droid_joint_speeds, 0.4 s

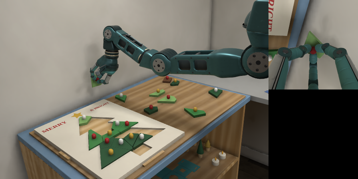R joints -13 74 44 9 -113 16, 756 167 133, 68 12 -72, 73 -9 67, 10, tips 0 -14 152, 12 7 152, -12 7 152. Torso joints 483. Base. Camera -279 785 566, 72 -58 -39, -64 -76 -6

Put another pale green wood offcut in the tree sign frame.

[-0.40, 0.01, -0.06, -1.17, 0.01, -1.52, 1.00, 0.000, 0.000, 0.000, 0.000, 0.000, 0.000, 0.000, 0.000, 0.000, 0.000, 0.000, 0.000, 0.000]
